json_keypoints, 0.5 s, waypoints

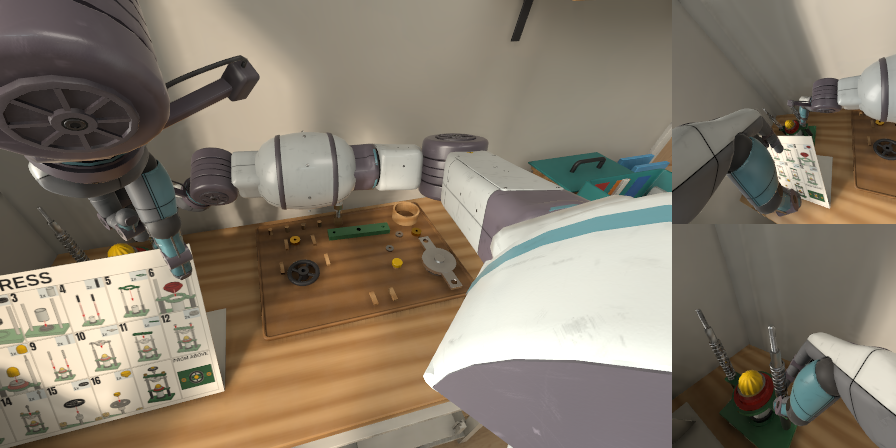R 799 -204 163, 18 54 -82, 94 -35 -2, 6, tips 21 39 153, 24 75 154, 9 55 79. L 499 -132 386, 0 1 -100, -100 0 0, 46, tips 21 -12 153, 21 -103 155, 8 -54 93. Base. Head -52 42. Camera 181 -66 638, 46 -59 -66, -79 -62 0
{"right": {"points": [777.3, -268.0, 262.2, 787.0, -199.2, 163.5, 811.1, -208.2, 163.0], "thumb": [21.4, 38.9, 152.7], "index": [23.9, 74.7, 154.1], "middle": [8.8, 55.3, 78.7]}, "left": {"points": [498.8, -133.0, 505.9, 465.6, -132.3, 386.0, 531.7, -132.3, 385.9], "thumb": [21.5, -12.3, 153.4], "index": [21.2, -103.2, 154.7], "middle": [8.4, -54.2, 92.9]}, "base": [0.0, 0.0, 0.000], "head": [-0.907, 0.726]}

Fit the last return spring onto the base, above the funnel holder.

{"right": {"points": [777.2, -267.9, 256.9, 786.2, -198.8, 158.2, 811.7, -208.3, 157.6], "thumb": [21.5, 37.8, 152.7], "index": [23.9, 75.8, 154.1], "middle": [8.8, 55.4, 78.6]}, "left": {"points": [498.6, -132.7, 505.5, 465.4, -132.0, 385.6, 531.3, -131.9, 385.4], "thumb": [22.0, -12.1, 153.4], "index": [21.2, -103.1, 154.8], "middle": [8.4, -54.2, 92.4]}, "base": [-0.1, -0.1, 0.000]}
